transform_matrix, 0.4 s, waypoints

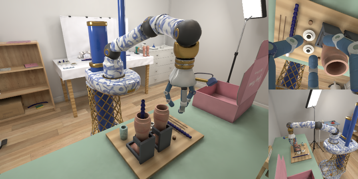R 654 -36 198, 0 5 -100, -20 -98 -5, 39, tips 0 -28 147, 24 13 147, -23 14 147. Base. Camera 930 -438 468, -74 53 -41, 58 82 0
matrix: 0.980 -0.198 -0.001 0.654 -0.198 -0.979 0.055 -0.036 -0.012 -0.053 -0.999 0.198; gripper: 0.039; thumb: 0.000 -0.028 0.147; index: 0.024 0.013 0.147; middle: -0.023 0.014 0.147
base: 0.000 0.000 0.000

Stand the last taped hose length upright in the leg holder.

matrix: 1.000 -0.006 0.001 0.656 -0.006 -0.997 0.071 0.030 0.001 -0.071 -0.997 0.072; gripper: 0.038; thumb: 0.000 -0.026 0.147; index: 0.023 0.013 0.147; middle: -0.023 0.013 0.147
